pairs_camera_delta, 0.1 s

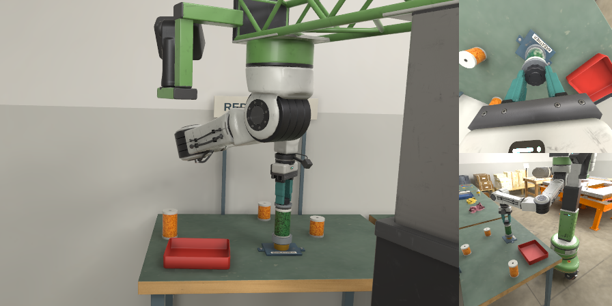R 180 153 1374, -3 99 14, -58 10 -81, 40. Base. Camera 1376, 3 -99 -15

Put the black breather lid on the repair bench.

position x=+0 y=-2 z=+0 rotation rx=+0.8 ry=-26.7 rz=-4.0 grip=-39 | base forward=+0 left=+0 turn_left=+0.0
